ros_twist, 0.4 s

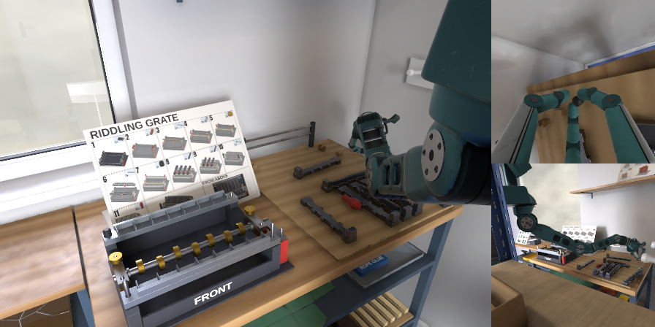R 765 -268 64, 49 -28 -83, -72 41 -57, 15, tips 0 -15 152, 15 8 154, -14 8 154. Base. Camera -205 324 562, 87 -15 -46, -18 -98 -1

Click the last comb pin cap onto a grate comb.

twist: {linear: {x: -0.001, y: 0.000, z: 0.106}, angular: {x: 0.00, y: 0.00, z: 0.00}}
gripper: {position: 0.000}
thumb: {thumb_x: 0.000, thumb_y: 0.000, thumb_z: 0.000}
index: {index_x: -0.005, index_y: -0.005, index_z: -0.003}
middle: {middle_x: 0.003, middle_y: 0.000, middle_z: -0.003}
cmd_vel: {linear: {x: 0.000, y: 0.000}, angular: {z: 0.000}}
